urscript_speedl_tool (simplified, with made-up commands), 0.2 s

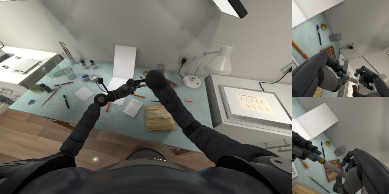R 39 434 390, 13 98 17, -4 -16 99, 16, tips 17 25 107, 17 68 108, 7 43 74, -10 41 66, -22 39 59. L -47 448 390, 98 -19 3, -7 -49 -87, 5, tips 15 -33 124, 24 -53 126, 6 -54 125, -10 -40 61, -20 -36 57. Base. Head 0 55. Camera 700, 0 82 57, 100 0 0

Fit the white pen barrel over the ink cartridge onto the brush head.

right: speedl(in_tool([-0.070, 0.001, -0.058, 0.12, 0.40, 0.18]), a=5)
right: rq_move(214)
right: set_thumb([0.000, 0.000, 0.000])
right: set_index([0.000, 0.000, 0.000])
right: set_middle([0.000, 0.000, 0.000])
right: set_ring([0.000, 0.000, 0.000])
right: set_little([0.000, 0.000, 0.000])
left: speedl(in_tool([0.000, 0.000, 0.000, 0.00, 0.00, 0.00]), a=5)
left: rq_move(255)
left: set_thumb([0.000, 0.000, 0.000])
left: set_index([0.000, 0.000, 0.000])
left: set_middle([0.000, 0.000, 0.000])
left: set_ring([0.000, 0.000, 0.000])
left: set_little([0.000, 0.000, 0.000])
set_base([0.000, 0.000, 0.00])
set_head([0.00, 0.00])
